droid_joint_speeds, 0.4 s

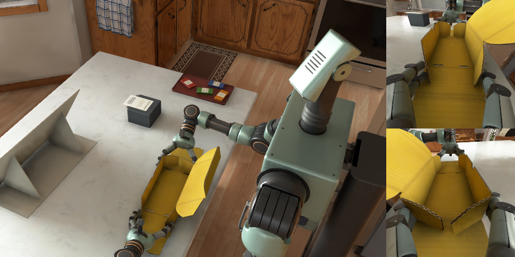R joints 18 12 72 80 -101 -4, 480 -115 962, -14 92 -37, 99 14 0, 126, tips 0 -81 141, 12 67 148, -12 66 146. L joints 1 18 90 88 -84 3, 448 129 953, 11 -93 -34, -99 -12 0, 101, tips 0 64 148, 12 -56 147, -12 -54 148. Torso joints 814. Base. Camera 58 787 2073, 27 -69 -67, -91 -41 4

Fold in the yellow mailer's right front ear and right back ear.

[0.00, 0.00, 0.00, 0.00, 0.00, 0.00, 0.08, 0.000, 0.000, 0.000, 0.000, 0.000, 0.000, 0.000, 0.000, 0.000, 0.00, 0.00, 0.01, 0.00, 0.00, 0.00, 0.58, 0.000, -0.020, -0.011, 0.000, 0.037, -0.007, 0.000, 0.025, -0.005, 0.000, 0.000, 0.000, 0.000]
